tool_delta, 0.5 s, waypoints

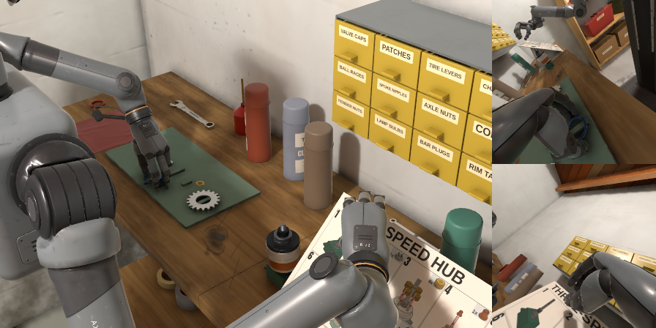R 150 649 814, 16 56 81, 8 -83 55, 12, tips 17 32 124, 25 61 124, 6 61 124, -14 61 121. L -273 856 1286, 0 100 1, -60 -1 80, 50, tips 17 -14 123, 27 -80 124, 6 -80 124, -13 -40 67. Base. Camera 1780, -3 54 84, 100 5 0

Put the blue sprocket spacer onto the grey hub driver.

R500500501500500500500t500500500i500500500m500499500r500500500 L500500502500500500490t500495500i500505500m500504500r500500500 B500500500
